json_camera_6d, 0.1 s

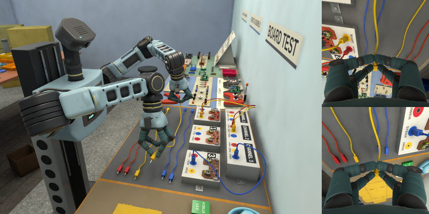R -16 143 737, 7 98 18, 93 0 -38, 0, tips 19 -4 109, 19 8 109, -19 15 132, -19 -8 127. L 98 -26 1092, 17 79 59, -98 7 20, 0, tips 19 4 109, 19 -8 109, -19 -11 128, -19 12 130. Base. Camera 539, -1 -90 -43
{"right": {"position": [-0.016, 0.143, 0.737], "rotation": [0.368, -0.197, 0.909, 0.927, 0.001, -0.375], "gripper": 0.000, "thumb": [0.019, -0.004, 0.109], "index": [0.019, 0.008, 0.109], "middle": [-0.019, 0.015, 0.132], "ring": [-0.019, -0.008, 0.127]}, "left": {"position": [0.098, -0.026, 1.092], "rotation": [-0.115, 0.610, -0.784, -0.978, 0.069, 0.197], "gripper": 0.000, "thumb": [0.019, 0.004, 0.109], "index": [0.019, -0.008, 0.109], "middle": [-0.019, -0.011, 0.128], "ring": [-0.019, 0.012, 0.130]}, "base": [0.000, 0.000, 0.000]}

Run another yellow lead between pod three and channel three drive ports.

{"right": {"position": [-0.004, 0.113, 0.711], "rotation": [0.486, -0.320, 0.813, 0.855, -0.019, -0.518], "gripper": 0.000, "thumb": [0.019, -0.003, 0.108], "index": [0.019, 0.005, 0.107], "middle": [-0.019, -0.001, 0.125], "ring": [-0.019, 0.005, 0.120]}, "left": {"position": [0.117, -0.042, 1.038], "rotation": [-0.009, 0.476, -0.880, -0.974, 0.196, 0.116], "gripper": 0.000, "thumb": [0.019, 0.003, 0.108], "index": [0.019, -0.005, 0.108], "middle": [-0.019, 0.003, 0.121], "ring": [-0.019, -0.001, 0.123]}, "base": [0.000, 0.000, 0.000]}
